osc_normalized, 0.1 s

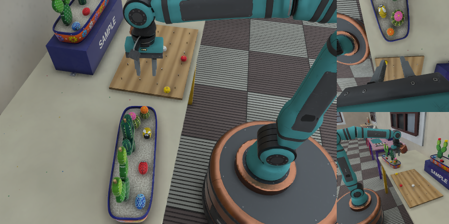R 566 6 955, 0 2 -100, 99 15 1, 40. Camera 375 655 1583, 11 -61 -78, -98 -18 0

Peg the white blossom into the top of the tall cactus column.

[0.004, -0.147, -0.037, 0.000, 0.000, 0.000, 0.28]
